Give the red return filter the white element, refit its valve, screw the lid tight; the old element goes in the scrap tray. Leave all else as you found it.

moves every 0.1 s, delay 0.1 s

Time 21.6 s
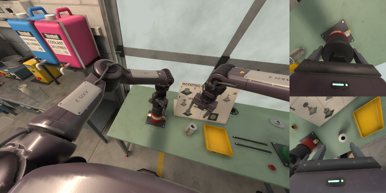C547 R579628334500600500577500437080e607531269 L523647356500600500447500585096e463549320

L498499499501554500500
L498499498501554500500
L499499498500554500500
L499499499500554500500e506497498
L498499499500555500500e504503499
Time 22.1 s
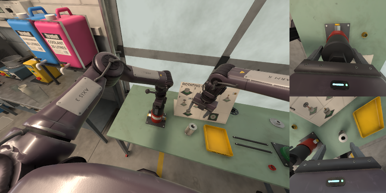C547 R579628334500600500577500437080e607531269 L523647356500600500546500589096e466543319

L498499499500555500500e504504499
L498500499500554500500e502502500
L498500499500554499500e503502499
Re496499504 L499499499500554500500e503502499
L499498499501554500500e504501499
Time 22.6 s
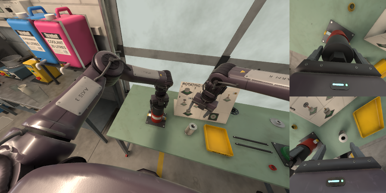C547 R579627334500600500577500437080e607530269 L522647356500600499600500506096e466542318

L499499498501554500500e502502500
L498500498500554500500e502503500
L498500499500555500500e504502499
L498499500500555500500e504502499
L498499499500554500500e504503499
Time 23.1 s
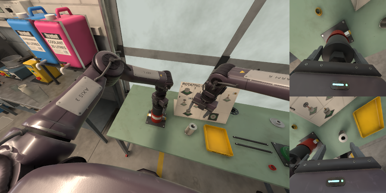C547 R579628334500600500577500437080e607530269 L523647356500600500555500417096e466542318

L498499498500554500500e502505500
L498499498500555500500e504503499
L498499499500553500460e504501499
L499499499500545499460e503502499
L499499499500534500460e504502499
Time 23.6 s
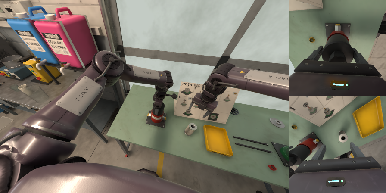C547 R579628334500600500577500437080e607530269 L522647356500600500459500409096e466542318

L498499499500519500500
L499499499500507500460
L498500499500501500490
L498500499500499500490
L498500499500499500490
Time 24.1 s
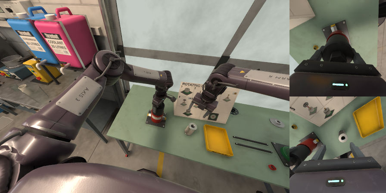C547 R579628334500600500577500437080e607530269 L522647356500600500438500422085e466542318

hold
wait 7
L498500499500484500500
L498500500500466500500
L498500500500453500500
L498499500500446500500
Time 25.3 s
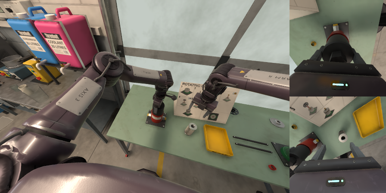C547 R579628334500600500577500437080e607530269 L522647356500600500459500409085e465543319

L498499500500443500500
L498499500500443500500
L498500500500443500500
L498500500500442500500e502510499
L498500500500442500500e504503499
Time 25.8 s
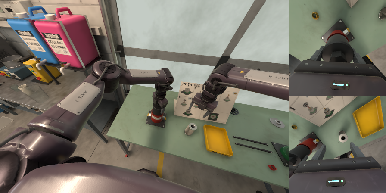C547 R579628334500600500577500437080e607530269 L523647356500600500559500419085e462551320

L498500500500443500500
L498500500500443500500e504502499
L498500500500443500500e505500499
L498500500500443500500e505501499
L498500500500442500500e505501499
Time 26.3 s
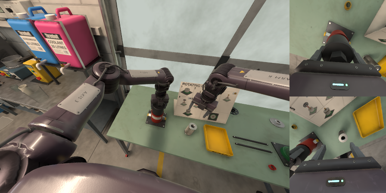C547 R579628334500600500577500437080e606530270 L523646356500600500599500515085e462552320

L498500500500442500500e505502499
L498500500500443500500e505502499
L498500500500443500500e504502498
L498500500500443500500e504502498
L498500500500443500500e504501498
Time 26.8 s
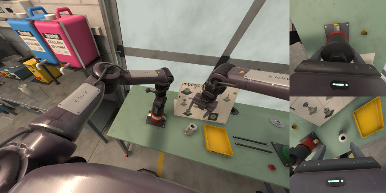C547 R579628334500600500577500437080e606530270 L523646356500600500532500595085e462552320

L498500500500443499500e502502500
L498500500500442499500e502502500
L498500500500442499500e503500500
L498500500500443499500e503501500
L498500500500446499511
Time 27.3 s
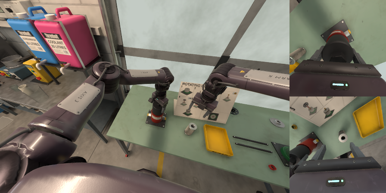C547 R579628334500600500577500437080e606530270 L522646356499600500431500572085e462552320

L498500500500458499500e501506500
L498500500500473499500
L498500500500487499500
hold
hold
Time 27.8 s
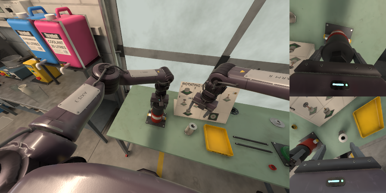C547 R579627334500600500577500437080e606530269 L522646356500600500401500514096e462553320

hold
hold
hold
hold
hold
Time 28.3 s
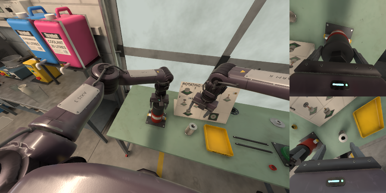C547 R579627334500600500577500437080e607530269 L522646356500600500401500514096e461553320

L498499499500516500500
L499499498500534500500
L499499498501546500500
L499499498501553500500e508488498
L498499498500555500500
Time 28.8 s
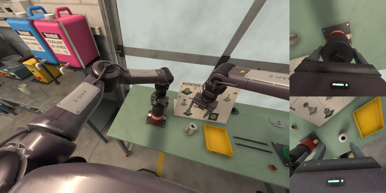C547 R579627334500600500577500437080e607530269 L522646356500600500422500563096e462551320

L498499499500555500500
L498500499500556500500
L499499499500556500500e511487496
L499499499501556500500e508491497
L498499499501555500500e503498499
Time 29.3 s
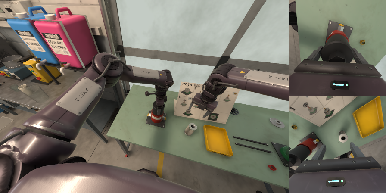C547 R579628334500600500577500437080e607530269 L523647356500600500518500598096e465544319

L498499498500555500500e504502499
L498499499500556500500e504502499
L498499499500556500500e504501499
L499499498500556500500e504502499
L499499499500556500500e504501499
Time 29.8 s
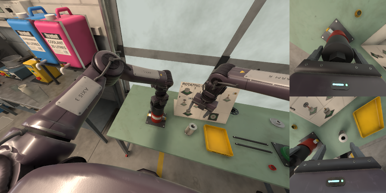C547 R579628334500600500577500437080e607530269 L522646356500600500595500532096e466542318

L498499499500555500500e502504500
L498499499500555499500e501503500
L498500499500556499500e501502500
L498499499501556500500e504503499
L498499498501556500500e504503499
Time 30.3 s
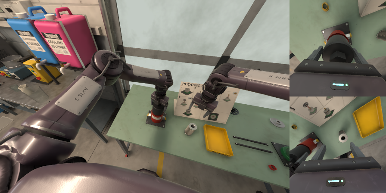C547 R579628334500600500577500437080e607530269 L522646356500600500574500433096e466542318

L499500498500556500500e504502499
L498499499500555500500e504502499
L499499499500555500500e505503499
L499499499500554500460e503505500
L498500498500546500460
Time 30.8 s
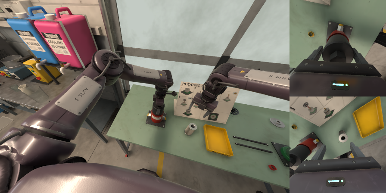C547 R579628334500600500577500437080e607530269 L523646356500600500477500403096e466541318

L497500499500535500460e504504499
L499499499500520500500
L499499499500506500460
L499499499500501500490
L499499499500500500490
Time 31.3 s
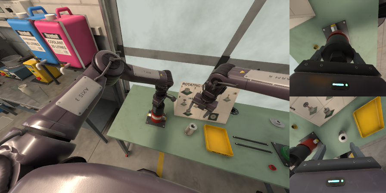C547 R579628334500600500577500437080e607530269 L523646356500600500438500421084e466542318

L499499499500500500490
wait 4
L499499499500483500500
L499499500500465500500
L499499500500453500500
L499499500500446500500
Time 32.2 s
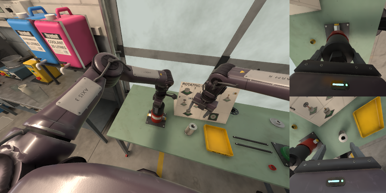C547 R579628334500600500577500437080e607530269 L523646356500600500468500405084e465544319

L499499500500444500500
L499499500500443500500
L499499500500443500500
L499499500500443500500e502509499
L499499500500443500500e504503499
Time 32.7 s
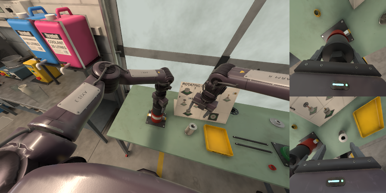C547 R579628334500600500577500437080e607530270 L523646356500600500567500426084e462551320

L499499500500443500500e504503499
L499499500500443500500e505501499
L499499500500442500500e505499498
L499499500500442500500e505502499
L499499500500443500500e505502499
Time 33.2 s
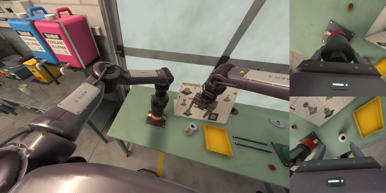C547 R579628334500600500577500437080e607530270 L523646356500600500597500524084e462552320

L499499500500443500500e505502499
L499499500500443500500e505501498
L498499500500443500500e504503499
L498499500500442500500e504503499
L498499500500442500500e505501499
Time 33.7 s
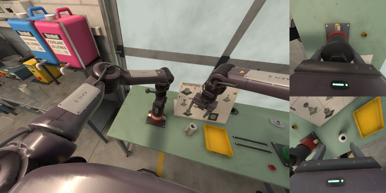C547 R579628334500600500577500437080e607530270 L523646356500600500525500597084e462552320

L498499500500443500500e506498499
L498499500500443499500e503500500
L498499500500443499500e502502500
L498499500500443499500e503501500
L499499500500446499512
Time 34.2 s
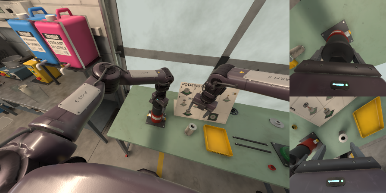C547 R579629334500600500577500437080e606530270 L523647356500600500427500568084e462552320

L499499500500458499500e502507500
L499499500500473499500
L499499500500487499500
L499499500500496499500
hold
